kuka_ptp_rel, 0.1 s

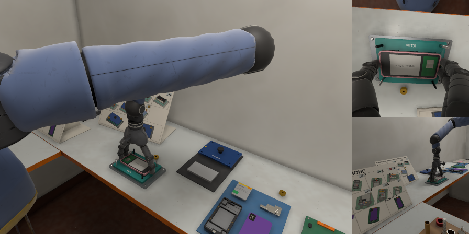R joints 99 47 -121 126 -66 -9 94, 569 -245 42, 0 1 -100, 31 95 1, 147, tips 0 -86 177, 15 83 179, -15 83 179. Torso joints 731. Base. Camera -154 -621 695, 85 25 -47, 30 -95 4

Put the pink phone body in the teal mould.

GRIP(151.3)
SET_thumb({thumb_x 0.0, thumb_y -1.8, thumb_z -0.2})
SET_index({index_x 0.0, index_y 1.6, index_z -0.1})
SET_middle({middle_x 0.0, middle_y 2.6, middle_z -0.1})
